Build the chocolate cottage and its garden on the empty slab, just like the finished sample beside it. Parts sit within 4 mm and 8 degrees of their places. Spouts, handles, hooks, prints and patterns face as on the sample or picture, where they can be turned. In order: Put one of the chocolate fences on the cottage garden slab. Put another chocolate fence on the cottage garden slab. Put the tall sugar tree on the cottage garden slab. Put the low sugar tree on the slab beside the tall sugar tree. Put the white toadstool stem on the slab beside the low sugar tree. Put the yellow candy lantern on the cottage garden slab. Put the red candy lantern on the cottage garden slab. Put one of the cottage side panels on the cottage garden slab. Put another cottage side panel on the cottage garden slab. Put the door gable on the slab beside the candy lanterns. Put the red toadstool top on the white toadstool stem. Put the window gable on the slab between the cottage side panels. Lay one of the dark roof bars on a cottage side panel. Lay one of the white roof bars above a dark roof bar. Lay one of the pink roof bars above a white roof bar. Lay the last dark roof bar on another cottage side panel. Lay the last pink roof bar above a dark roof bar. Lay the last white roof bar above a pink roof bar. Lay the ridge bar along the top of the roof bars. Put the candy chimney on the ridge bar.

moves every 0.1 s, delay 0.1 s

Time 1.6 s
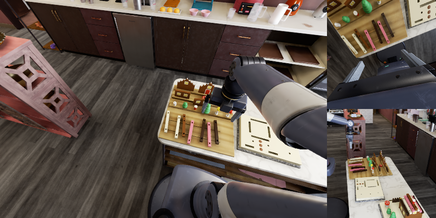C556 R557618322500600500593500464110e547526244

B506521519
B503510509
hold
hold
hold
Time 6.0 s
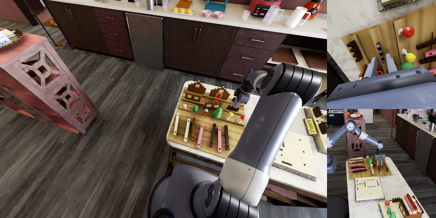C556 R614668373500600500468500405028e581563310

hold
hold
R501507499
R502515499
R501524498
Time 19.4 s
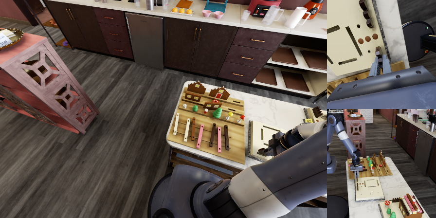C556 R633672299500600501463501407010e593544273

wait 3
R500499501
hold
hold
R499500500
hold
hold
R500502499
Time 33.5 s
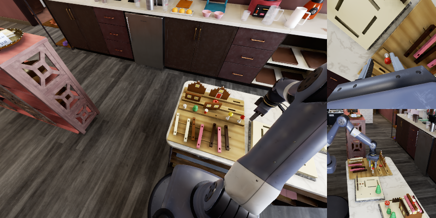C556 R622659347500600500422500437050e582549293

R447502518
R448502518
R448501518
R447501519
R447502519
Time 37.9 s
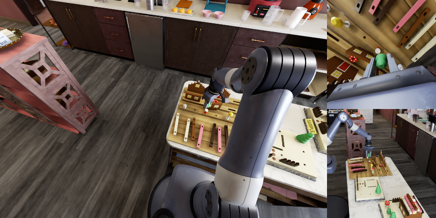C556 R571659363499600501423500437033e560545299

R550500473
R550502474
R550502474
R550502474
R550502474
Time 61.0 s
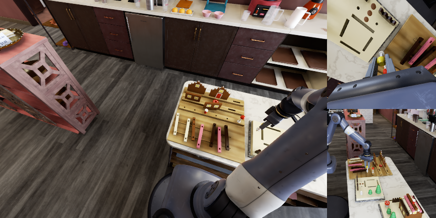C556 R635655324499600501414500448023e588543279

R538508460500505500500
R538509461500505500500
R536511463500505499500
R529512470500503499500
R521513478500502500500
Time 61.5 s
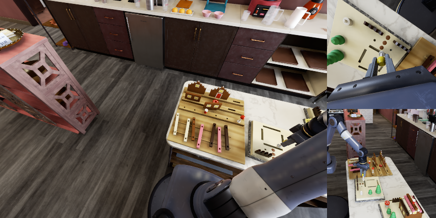C556 R655661303500600501410500457023e599548272

R512510487
R504506495
hold
R499501500
hold
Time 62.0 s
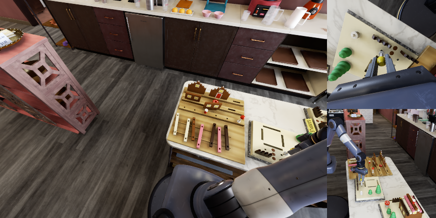C556 R660665298500600501409500458023e603550271

hold
hold
hold
R499499500
R498499501
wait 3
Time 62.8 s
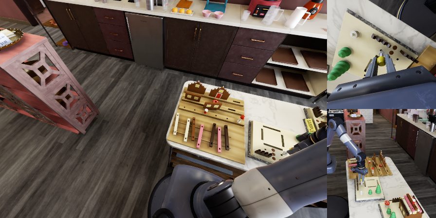C556 R660665299500600501409500458023e603550271

R500502499500500499500
R501505498
R500506498
R500507499
R499508500
R499509500
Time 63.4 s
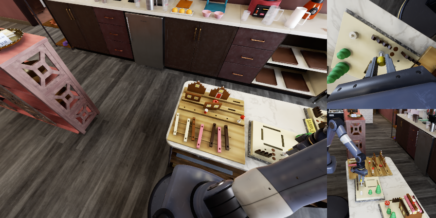C556 R660668298500600500409500458023e604552272

R499508500
R500506499
hold
R500500500
hold
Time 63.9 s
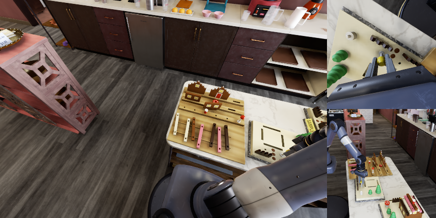C556 R660671298500600500409501458023e605553273

hold
R499500500500500500512
hold
hold
hold
hold
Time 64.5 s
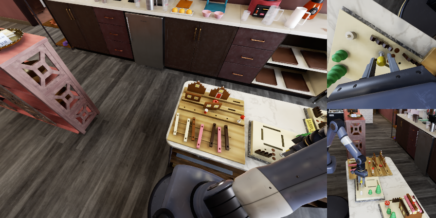C556 R660671298500600500409500458035e605553273

hold
R500492499
R499483501500500500507
R491477510
R482477522
R473483533
R468490540
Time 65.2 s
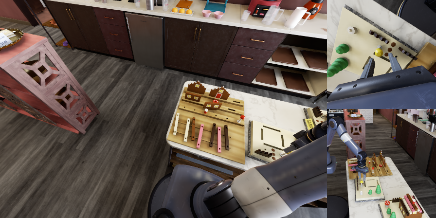C556 R655662305500600500409501458042e598548275

R466494543
R465495544
R465496544
R466497543
R466498543
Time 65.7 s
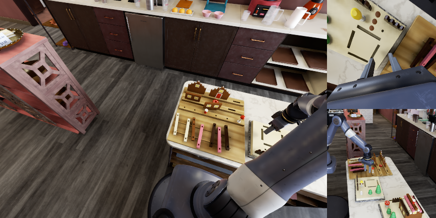C556 R636659329500600500409500458042e588547285

R466500543
R470503537
R475505531
R484507520
R493507508
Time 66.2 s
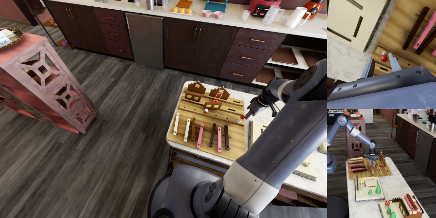C556 R620661349500600500409500458042e582550295

R498504502501499500500
hold
hold
hold
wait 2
R501499498
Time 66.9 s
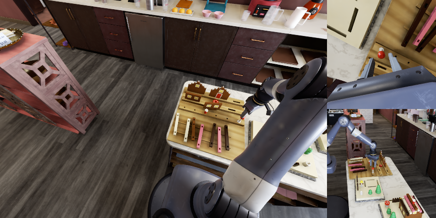C556 R619662350500600500410500457042e582550296

hold
hold
hold
R500507499
R500515500
R500521500
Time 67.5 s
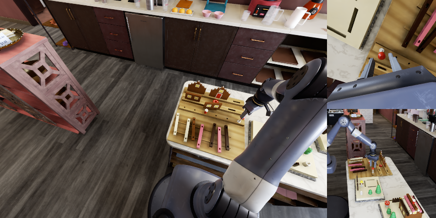C556 R619666350500600500410500457042e583552297

R499522499500500500477
R499515499
R500506499
hold
hold
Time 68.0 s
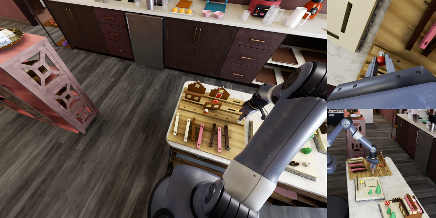C556 R619672350500600500410500457023e585555300

R500490499
R501480497
R506474487
R512476473
R519483460
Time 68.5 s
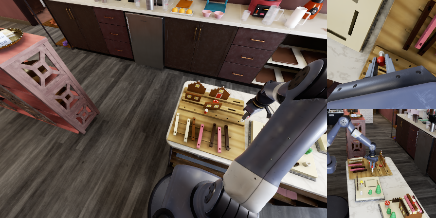C556 R622663345500600501410500457023e584549293

R523490453
R524495449
R524498449
R524501450
R522504454
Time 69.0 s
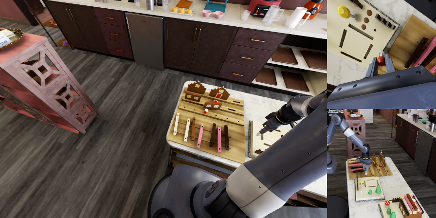C556 R635661318500600501410500457022e588544279

R517507462
R512509473
R507508486
R502505495
R500502499
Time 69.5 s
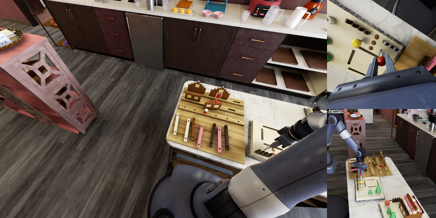C556 R641665306500600500410500457022e593544275

hold
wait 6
R500502500
R500505500
R500507500
R499507499
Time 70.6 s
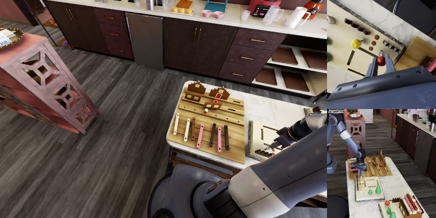C556 R641666306500600500410500457022e594545275

R499508499
R500509499500500499500
R500508500
R499506500
hold
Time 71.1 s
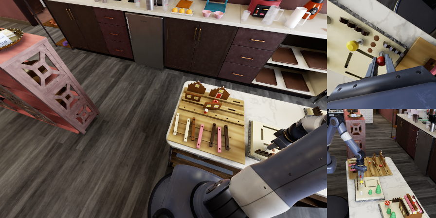C556 R641671306501600500410501457022e596547277

hold
R500501499500500500512
hold
hold
hold
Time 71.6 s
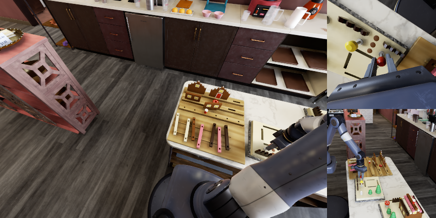C556 R641672306501600500410501457035e596548277

hold
hold
R500491500
R498482501500499500500
R492475508500498500500
R485473517500496500494
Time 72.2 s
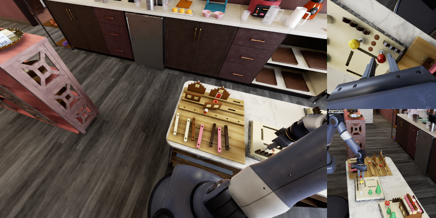C556 R640665308501600500410501456035e592544276

R475479529500490500500
R467490537500484500500
R463496542500481500500
R463498542500481500500
R464499542500481499500
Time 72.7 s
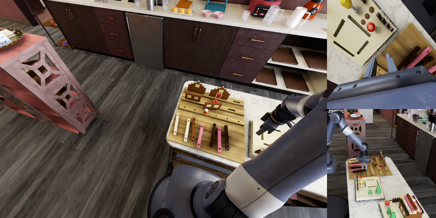C556 R623659327502600500426501433029e581542283

R463499543501480499500
R463499542501481500500
R464499542501481500500
R463500542500481500500
R464500542500481500500
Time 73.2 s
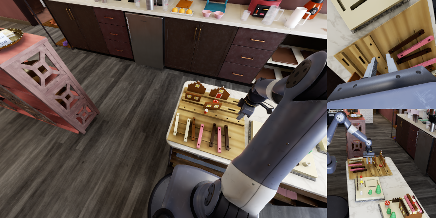C556 R603659351503600501455502411029e572544294

R463500543501480500500
R464501542501481501500
R466504538501484501500
R470506535501487500500
R479508524501492500500
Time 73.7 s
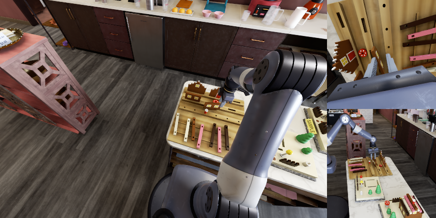C556 R584661372502600502486503401029e564552306

R487509514
R495506505
R499502501
hold
hold
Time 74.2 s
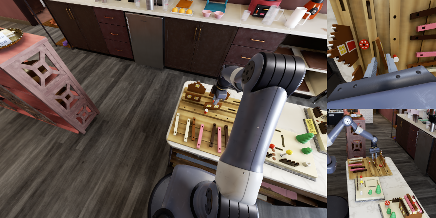C556 R581664377502600503488503401029e563555309

hold
hold
hold
R501499497
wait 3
R500506499502500499500
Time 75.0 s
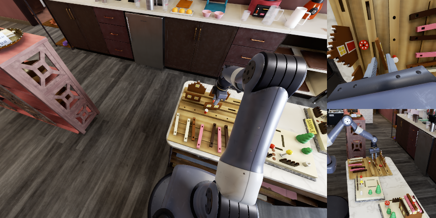C556 R581664376502600503488503401029e563554309

R501515499504500499500
R500523499
R500526499
R500519499
R500510499500500500479
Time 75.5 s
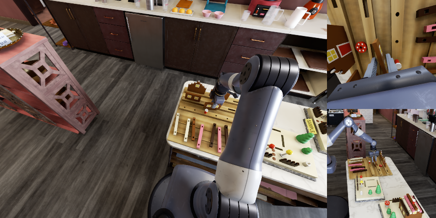C556 R581675376503600506488507401029e564559312

R500504499
hold
R500500499501500500500
hold
hold
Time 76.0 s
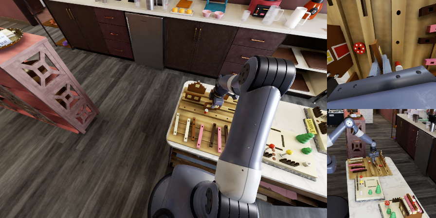C556 R581676376503600507488507401010e564559313

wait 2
R501489499
R503480498
R512475491500497500500
R524476484500494500500
R535482477499488500500
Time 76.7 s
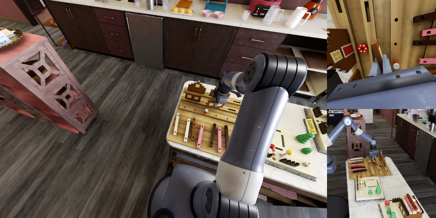C556 R586667373503600507493507401010e566554307

R541490473499483500500
R542495471499481501500
R543496471499481501500
R542497472498481500500
R542498472498480499500
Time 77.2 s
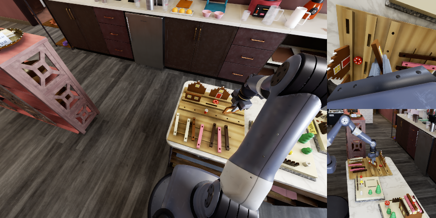C556 R609664358500600505526505404010e578551299

R542499472499480499500
R542499472499480500500
R542499472499481500500
R542498472499481499500
R543498472499480499500
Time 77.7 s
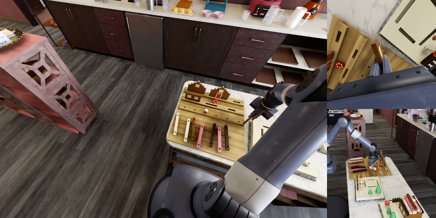C556 R632664343499600503560503420010e589552292

R542499473499481499500
R542499472499481499500
R542498472499481499500
R543500472499480499500
R542502473499481499500
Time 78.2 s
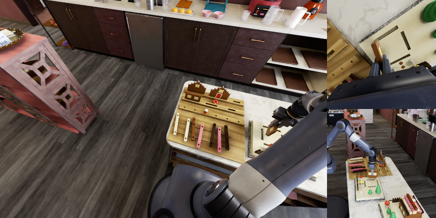C556 R656664329499600502585502447010e601556286

R539504474499484499500
R534506477499488499500
R524508484
R513508492500498500500
R505504497
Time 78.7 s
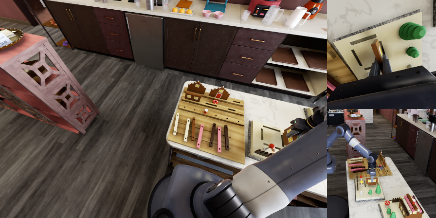C556 R671667319499600500593501463010e610564282

R500501499
R499499499
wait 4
R499499500
R498499501
hold
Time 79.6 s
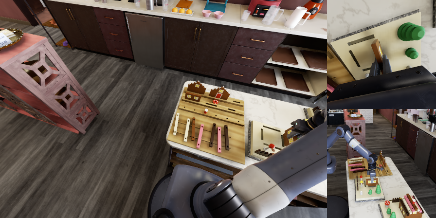C556 R671668319499600500593501463010e610564282

hold
hold
R499501499501500499500
R499504499
R499506499
R500507499501500500500
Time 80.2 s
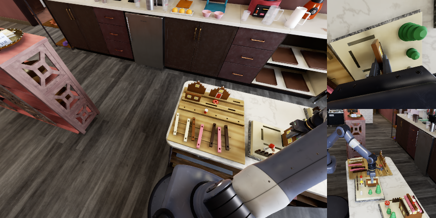C556 R671670319500600501593500463010e611564282

R500507500
R499508499
R499508499
R499506499
hold
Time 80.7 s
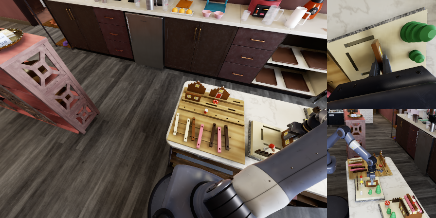C556 R671674319500600502593501463010e612566283

hold
hold
R500499500500500500512
hold
R499500499
hold
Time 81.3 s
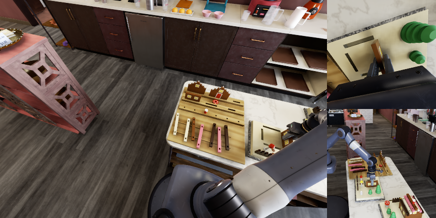C556 R672675319500600502593501463022e612566283

hold
hold
R500491500
R499481500
R495469502
R488464506500502500506
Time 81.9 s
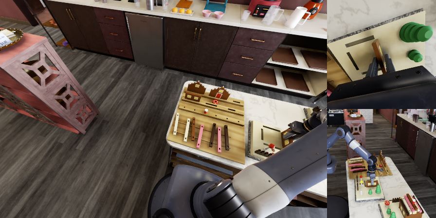C556 R671669319500600502593501463022e609562282

R473471516500507500500
R459484525499512500500
R453493529499515500500
R452496529500517500500
R452498528500518500500
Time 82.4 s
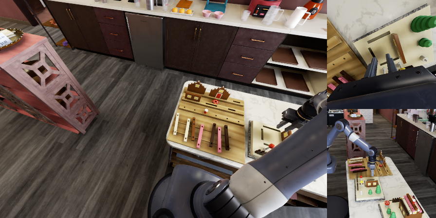C556 R653659330501600501584500446028e596553286

R452498529500519500500
R453499529500519500500
R452499530500519500500
R452499529500519501500
R452499529501519501500
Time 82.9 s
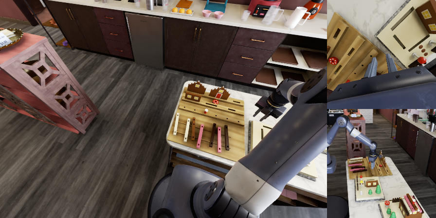C556 R627658347502600500560499420028e583549294

R453499528501519500500
R452499529500519500500
R453499529500519501500
R453499529501519501500
R454499529501518500500
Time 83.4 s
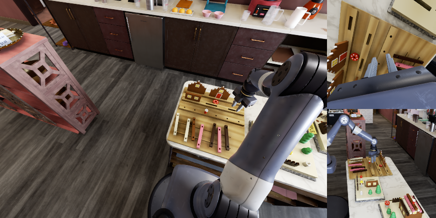C556 R601658363501600499528499404028e571550301

R452500529500519500500
R452500529500519501500
R452499529501519501500
R454500528501519501500
R454500529501518501500
